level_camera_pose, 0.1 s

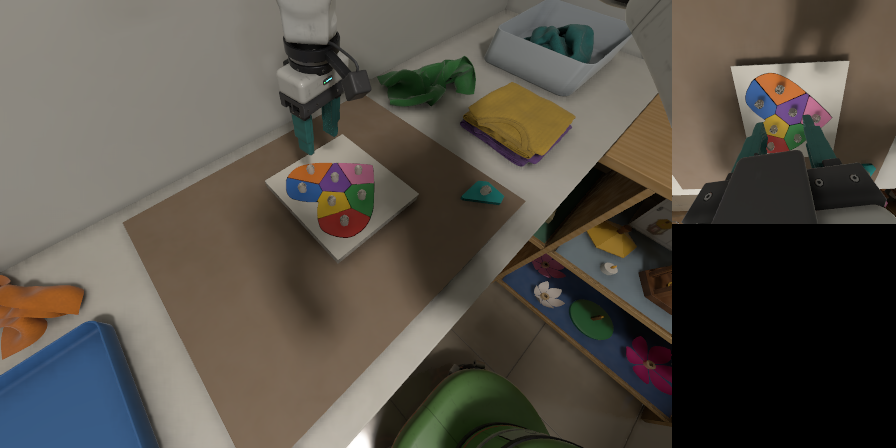R -30 300 350, 0 100 0, 66 0 75, 50. Base. Head -40 60. Camera 440, 0 87 50, 100 0 0
R492575338500600500566500575050 B500500500 E500500

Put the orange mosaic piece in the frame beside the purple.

R500566332500600500566500576086
